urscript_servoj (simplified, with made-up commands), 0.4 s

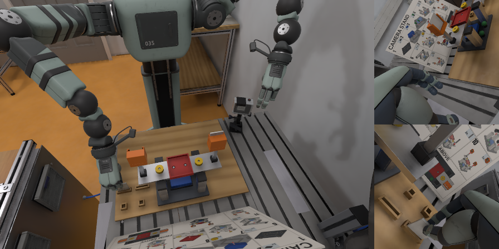R joints 112 32 38 102 31 23 -27, 558 -197 68, 0 1 -100, 100 2 0, 0, tips 13 33 104, 14 44 106, 5 36 55, -8 34 50. L joints 171 42 -9 126 9 -11 -62, 436 293 225, 0 1 -100, -86 52 0, 44, tips 13 -11 104, 20 -68 105, 5 -68 105, -8 -34 55. Torso joints 746. Base. Camera 844 -40 635, -65 13 -75, 20 98 0
right: servoj([1.9552, 0.5598, 0.6647, 1.7835, 0.5362, 0.3972, -0.4772])
right: rq_move(255)
right: set_thumb([0.013, 0.033, 0.104])
right: set_index([0.014, 0.044, 0.106])
right: set_middle([0.005, 0.036, 0.055])
right: set_ring([-0.008, 0.034, 0.050])
left: servoj([2.9784, 0.7415, -0.1552, 2.1986, 0.1534, -0.1927, -1.0895])
left: rq_move(115)
left: set_thumb([0.013, -0.011, 0.104])
left: set_index([0.020, -0.068, 0.105])
left: set_middle([0.005, -0.068, 0.105])
left: set_ring([-0.008, -0.034, 0.055])
set_torso([0.746])
set_base([0.000, 0.000, 0.0000])

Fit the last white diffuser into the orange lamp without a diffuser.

right: servoj([2.0572, 0.5726, 0.6786, 1.8277, 0.6064, 0.3386, -0.4426])
right: rq_move(254)
right: set_thumb([0.014, 0.044, 0.100])
right: set_index([0.016, 0.033, 0.101])
right: set_middle([0.005, 0.037, 0.053])
right: set_ring([-0.008, 0.035, 0.048])
left: rq_move(114)
set_base([0.000, 0.000, 0.0002])
